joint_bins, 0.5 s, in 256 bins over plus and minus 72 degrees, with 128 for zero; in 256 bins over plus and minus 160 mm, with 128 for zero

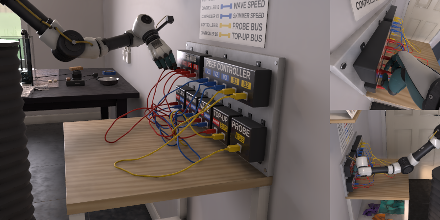R joints 35 22 64 -27 -96 123, 506 -561 188, 36 -31 -88, -65 -76 0, 0, tips 15 36 106, 18 57 108, 6 45 62, -10 43 56, -22 41 51. Torso joints 454. Base. Camera -514 -1307 373, 76 59 -26, 62 -79 1

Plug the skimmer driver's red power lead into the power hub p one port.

128 128 129 128 128 128 37 128 115 132 126 143 131 128 126 134 129 126 131 128 127 131 128 128 128 128
